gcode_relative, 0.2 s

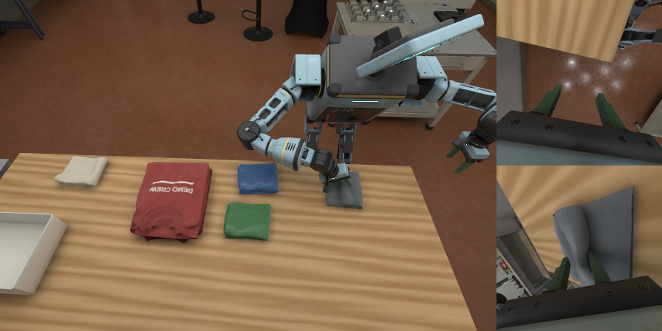R 446 -70 50, 1 64 -77, -9 -76 -64, 36. L 401 337 162, 1 -1 -100, -100 3 -1, 66. Base. Camera 1040 -453 981, -59 -3 -81, -3 100 -1

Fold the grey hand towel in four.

T1 G91 G1 X0.2 Y-2.0 Z4.2 A-1.6 B0.0 C0.0 S35.9
